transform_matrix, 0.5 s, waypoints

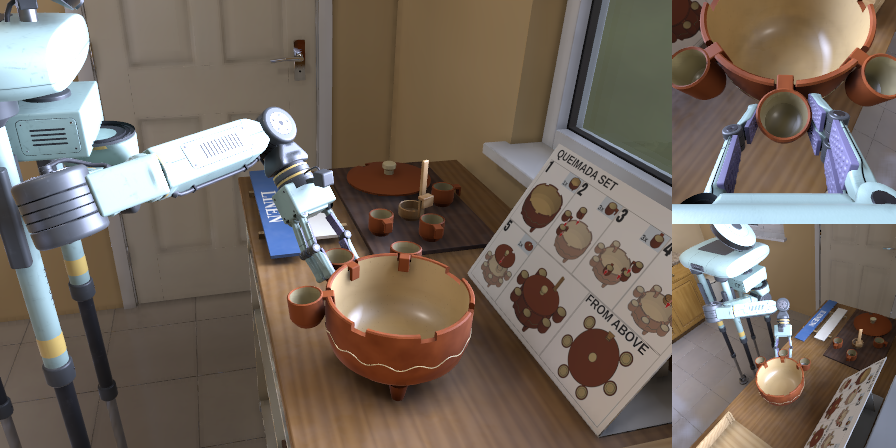R 609 -278 124, 35 -59 -73, -86 -51 0, 53. Base. Camera 420 -1077 629, 20 86 -47, 97 -22 1
matrix: 0.373 -0.861 0.346 0.609 -0.630 -0.509 -0.587 -0.278 0.681 0.001 -0.732 0.124; gripper: 0.053
base: 0.000 0.000 0.000

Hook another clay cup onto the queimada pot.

matrix: 0.374 -0.860 0.347 0.609 -0.629 -0.510 -0.586 -0.278 0.681 0.001 -0.732 0.124; gripper: 0.068
